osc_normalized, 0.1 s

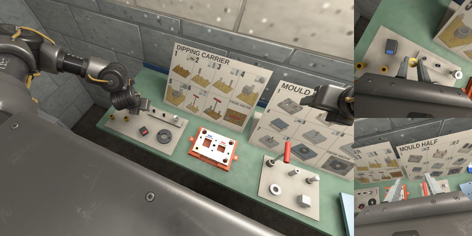R 510 -199 365, 57 3 -82, 6 -100 0, 60. L 460 364 91, 45 11 -89, 25 -97 1, 23. Base. Head 25 58. Camera 112 29 731, 48 22 -85, 42 -91 0

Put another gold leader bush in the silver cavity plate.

[0.000, 0.000, 0.000, 0.000, 0.000, 0.000, -0.09, -0.015, -0.135, 0.033, 0.001, 0.001, -0.068, 0.79, 0.000, 0.000, 0.000, 0.000, 0.000]
